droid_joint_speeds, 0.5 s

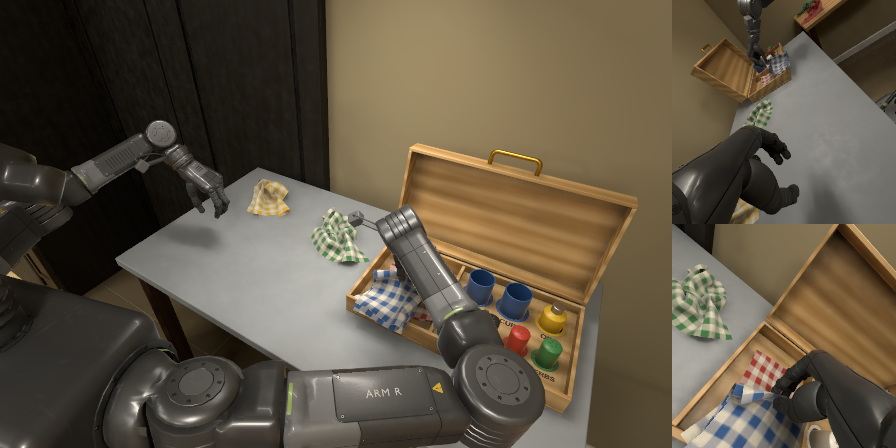R joints 81 71 -76 105 60 -71 52, 510 -387 102, -4 1 -100, 96 -26 -5, 0, tips 15 37 125, 25 50 126, 7 52 126, -10 43 56, -22 42 51. L joints 83 30 -66 60 105 -85 -62, 577 152 122, 0 1 -100, 1 100 1, 36, tips 15 -21 124, 23 -73 125, 6 -73 125, -10 -40 66, -21 -39 60. Torso joints 278. Base. Camera -118 -426 724, 75 24 -62, 29 -96 -1

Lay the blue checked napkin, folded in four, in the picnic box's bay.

[-0.02, -0.06, 0.00, -0.12, 0.02, 0.03, -0.06, 1.00, 0.000, 0.000, 0.000, 0.000, 0.000, 0.000, 0.000, 0.000, 0.000, 0.000, 0.000, 0.000, 0.000, 0.000, 0.000, 0.00, 0.00, 0.00, 0.00, 0.00, 0.00, 0.00, 0.63, 0.000, 0.000, 0.000, 0.000, 0.000, 0.000, 0.000, 0.000, 0.000, 0.000, 0.000, 0.000, 0.000, 0.000, 0.000, 0.000, 0.000, 0.000, 0.000]
